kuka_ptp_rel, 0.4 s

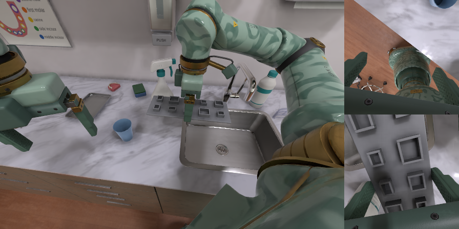R joints 112 67 -76 131 -121 130 -24, 388 -277 191, 0 0 -100, -69 73 0, 95. L joints 139 18 -103 102 154 -100 89, 440 36 243, 1 0 -100, -35 -94 -1, 110. Torso joints 219. Base. Head -38 45. Camera 183 -51 455, 56 -43 -71, -61 -79 0

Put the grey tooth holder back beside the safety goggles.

R: PTP_REL {A1 0.00, A2 0.06, A3 0.01, A4 0.03, A5 0.02, A6 -0.01, A7 -0.02}
R: GRIP(88.7)
SET_base({forward -29.0, left -31.7, turn_left 0.00})
